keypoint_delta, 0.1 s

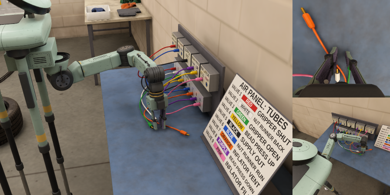R 29 779 1135, 5 99 -9, -91 0 -41, 22. Base. Camera 800, -2 49 87, 100 4 0

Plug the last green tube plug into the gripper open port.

R497501509498500500498500500 B500500500
